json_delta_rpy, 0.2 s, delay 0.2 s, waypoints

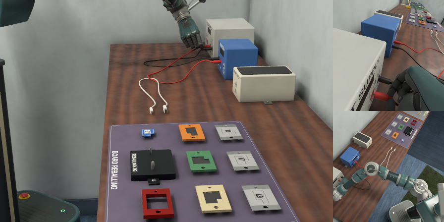R 548 -526 29, 21 -39 -89, -84 -54 4, 0, tips 14 40 103, 19 54 108, 7 45 62, -10 43 56, -22 42 51. Base. Camera -1244 -1471 536, 79 49 -35, 53 -85 0

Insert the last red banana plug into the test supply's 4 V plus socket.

{"arm": {"position": {"x": 7.6, "y": -6.9, "z": -0.4}, "rotation": {"roll": 0.0, "pitch": -0.3, "yaw": 0.3}, "thumb": {"thumb_x": 6.1, "thumb_y": 18.3, "thumb_z": -11.1}, "index": {"index_x": 5.0, "index_y": -21.6, "index_z": -16.2}, "middle": {"middle_x": 0.0, "middle_y": -0.8, "middle_z": 0.5}, "ring": {"ring_x": -0.1, "ring_y": 0.2, "ring_z": -0.2}, "little": {"little_x": 0.4, "little_y": 0.0, "little_z": -0.1}}, "base": {"forward": 0.4, "left": -0.5, "turn_left": 0.0}}
